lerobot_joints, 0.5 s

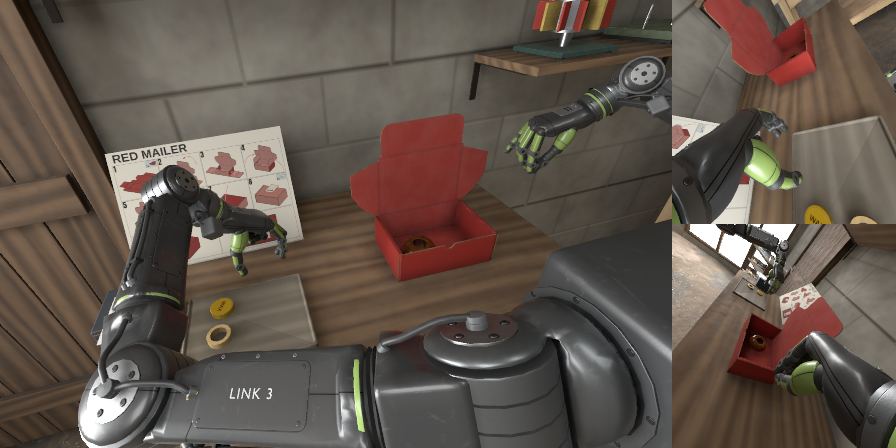R joints 71 61 -47 102 115 -73 -34, 453 -195 1042, 7 25 -96, 26 93 26, 0, tips 14 41 124, 21 51 126, 4 50 125, -12 51 122, -28 90 109. L joints 59 69 -41 83 108 -87 -57, 465 395 951, 1 0 -100, -38 93 0, 66, tips 15 -6 125, 24 -88 125, 6 -87 125, -10 -40 66, -22 -39 60. Torso joints 358. Base. Camera -64 351 1379, 80 -17 -57, -26 -96 -8
{"right_j1.pos": 70.5, "right_j2.pos": 60.7, "right_j3.pos": -47.3, "right_j4.pos": 102.5, "right_j5.pos": 115.4, "right_j6.pos": -73.1, "right_j7.pos": -34.2, "right_grip.pos": 0, "right_thumb_x.pos": 14.5, "right_thumb_y.pos": 41.0, "right_thumb_z.pos": 124.4, "right_index_x.pos": 20.8, "right_index_y.pos": 51.1, "right_index_z.pos": 125.6, "right_middle_x.pos": 3.8, "right_middle_y.pos": 49.5, "right_middle_z.pos": 125.0, "right_ring_x.pos": -12.0, "right_ring_y.pos": 51.4, "right_ring_z.pos": 121.7, "right_little_x.pos": -28.1, "right_little_y.pos": 90.2, "right_little_z.pos": 108.9, "left_j1.pos": 58.5, "left_j2.pos": 69.0, "left_j3.pos": -40.7, "left_j4.pos": 82.8, "left_j5.pos": 107.7, "left_j6.pos": -87.3, "left_j7.pos": -56.8, "left_grip.pos": 69, "left_thumb_x.pos": 15.1, "left_thumb_y.pos": -6.0, "left_thumb_z.pos": 124.5, "left_index_x.pos": 23.7, "left_index_y.pos": -87.6, "left_index_z.pos": 125.4, "left_middle_x.pos": 6.1, "left_middle_y.pos": -87.3, "left_middle_z.pos": 125.2, "left_ring_x.pos": -10.0, "left_ring_y.pos": -39.8, "left_ring_z.pos": 65.8, "left_little_x.pos": -21.6, "left_little_y.pos": -39.0, "left_little_z.pos": 60.0, "t1.pos": 358.4, "forward.pos": 0.0, "left.pos": 0.0, "turn_left.pos": 0.0}

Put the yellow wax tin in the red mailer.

{"right_j1.pos": 70.6, "right_j2.pos": 60.7, "right_j3.pos": -47.4, "right_j4.pos": 102.4, "right_j5.pos": 115.4, "right_j6.pos": -73.2, "right_j7.pos": -34.3, "right_grip.pos": 0, "right_thumb_x.pos": 14.9, "right_thumb_y.pos": 44.2, "right_thumb_z.pos": 123.4, "right_index_x.pos": 21.0, "right_index_y.pos": 47.1, "right_index_z.pos": 123.9, "right_middle_x.pos": 3.8, "right_middle_y.pos": 48.8, "right_middle_z.pos": 124.7, "right_ring_x.pos": -12.0, "right_ring_y.pos": 51.8, "right_ring_z.pos": 121.7, "right_little_x.pos": -28.0, "right_little_y.pos": 90.4, "right_little_z.pos": 109.0, "left_j1.pos": 58.2, "left_j2.pos": 70.4, "left_j3.pos": -39.2, "left_j4.pos": 65.0, "left_j5.pos": 106.7, "left_j6.pos": -92.2, "left_j7.pos": -68.5, "left_grip.pos": 69, "left_thumb_x.pos": 15.2, "left_thumb_y.pos": -5.5, "left_thumb_z.pos": 124.5, "left_index_x.pos": 23.7, "left_index_y.pos": -87.8, "left_index_z.pos": 125.5, "left_middle_x.pos": 6.1, "left_middle_y.pos": -87.4, "left_middle_z.pos": 125.2, "left_ring_x.pos": -10.0, "left_ring_y.pos": -39.8, "left_ring_z.pos": 65.8, "left_little_x.pos": -21.3, "left_little_y.pos": -39.0, "left_little_z.pos": 60.1, "t1.pos": 358.4, "forward.pos": 0.0, "left.pos": 0.0, "turn_left.pos": 0.0}
